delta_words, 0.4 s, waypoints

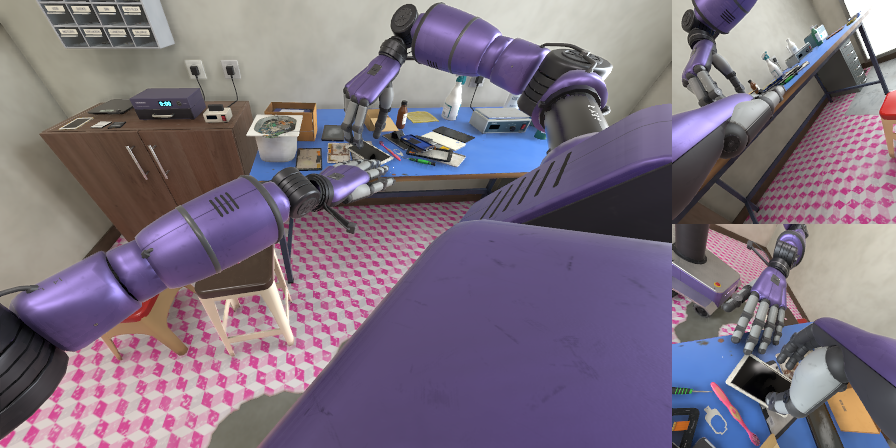R 117 367 868, -1 100 7, -77 4 -63, 72, tips 27 33 218, 42 131 219, 11 131 220, -17 70 116, -37 68 104. L 80 522 627, 23 92 32, -49 39 -78, 51, tips 97 -182 130, 46 -250 171, 7 -268 179, -31 -254 171, -70 -215 149. Camera 1120, 1 68 74, 100 -1 0

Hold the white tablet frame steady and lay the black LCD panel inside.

R right 8 up 40 away 8 tipaway 0 open 1t500500500i500500500m500501500r500500500l500500500 L up 5 tipnear 1 close 1t500500500i501497496m500502503
